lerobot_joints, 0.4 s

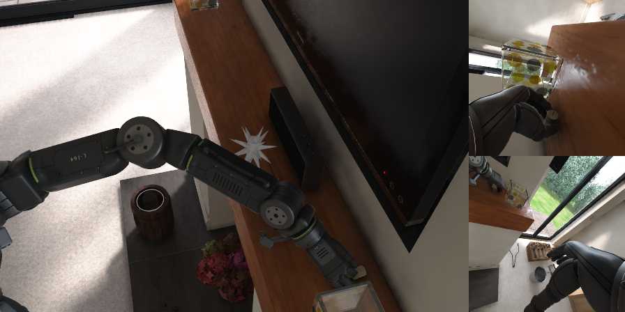R joints 155 13 -112 106 -66 70 -97, 410 30 1223, 0 0 -100, 100 0 0, 81, tips 13 -10 103, 18 89 104, 3 90 105, -11 90 102, -24 88 86. L joints -66 136 43 53 135 -23 -60, 730 445 1059, 45 38 -81, -78 61 -14, 14, tips 12 -26 104, 20 -53 105, 6 -52 105, -8 -34 53, -17 -33 48. Torso joints 703. Camera 754 -23 1873, -34 58 -74, 86 51 0
{"right_j1.pos": 155.2, "right_j2.pos": 13.5, "right_j3.pos": -112.0, "right_j4.pos": 105.9, "right_j5.pos": -66.1, "right_j6.pos": 69.8, "right_j7.pos": -97.3, "right_grip.pos": 100, "right_thumb_x.pos": 12.5, "right_thumb_y.pos": -10.3, "right_thumb_z.pos": 103.3, "right_index_x.pos": 17.8, "right_index_y.pos": 89.0, "right_index_z.pos": 104.3, "right_middle_x.pos": 3.3, "right_middle_y.pos": 89.6, "right_middle_z.pos": 105.3, "right_ring_x.pos": -10.6, "right_ring_y.pos": 89.9, "right_ring_z.pos": 102.2, "right_little_x.pos": -23.7, "right_little_y.pos": 87.8, "right_little_z.pos": 85.8, "left_j1.pos": -66.0, "left_j2.pos": 135.6, "left_j3.pos": 43.4, "left_j4.pos": 52.7, "left_j5.pos": 135.5, "left_j6.pos": -23.4, "left_j7.pos": -60.0, "left_grip.pos": 18, "left_thumb_x.pos": 11.9, "left_thumb_y.pos": -25.6, "left_thumb_z.pos": 104.5, "left_index_x.pos": 19.9, "left_index_y.pos": -52.7, "left_index_z.pos": 105.3, "left_middle_x.pos": 5.6, "left_middle_y.pos": -52.3, "left_middle_z.pos": 105.0, "left_ring_x.pos": -8.4, "left_ring_y.pos": -33.7, "left_ring_z.pos": 53.5, "left_little_x.pos": -17.4, "left_little_y.pos": -32.8, "left_little_z.pos": 48.4, "t1.pos": 703.3}

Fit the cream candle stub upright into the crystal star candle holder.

{"right_j1.pos": 155.3, "right_j2.pos": 13.6, "right_j3.pos": -112.0, "right_j4.pos": 106.1, "right_j5.pos": -66.1, "right_j6.pos": 69.8, "right_j7.pos": -97.3, "right_grip.pos": 100, "right_thumb_x.pos": 12.5, "right_thumb_y.pos": -10.3, "right_thumb_z.pos": 103.3, "right_index_x.pos": 17.8, "right_index_y.pos": 89.0, "right_index_z.pos": 104.3, "right_middle_x.pos": 3.3, "right_middle_y.pos": 89.6, "right_middle_z.pos": 105.3, "right_ring_x.pos": -10.6, "right_ring_y.pos": 89.9, "right_ring_z.pos": 102.2, "right_little_x.pos": -23.7, "right_little_y.pos": 87.8, "right_little_z.pos": 85.8, "left_j1.pos": -60.7, "left_j2.pos": 136.5, "left_j3.pos": 42.0, "left_j4.pos": 50.7, "left_j5.pos": 136.1, "left_j6.pos": -29.1, "left_j7.pos": -53.0, "left_grip.pos": 1, "left_thumb_x.pos": 12.9, "left_thumb_y.pos": -36.6, "left_thumb_z.pos": 101.5, "left_index_x.pos": 19.1, "left_index_y.pos": -46.7, "left_index_z.pos": 103.3, "left_middle_x.pos": 5.5, "left_middle_y.pos": -46.3, "left_middle_z.pos": 103.0, "left_ring_x.pos": -8.3, "left_ring_y.pos": -33.6, "left_ring_z.pos": 50.4, "left_little_x.pos": -17.2, "left_little_y.pos": -32.8, "left_little_z.pos": 45.8, "t1.pos": 703.4}
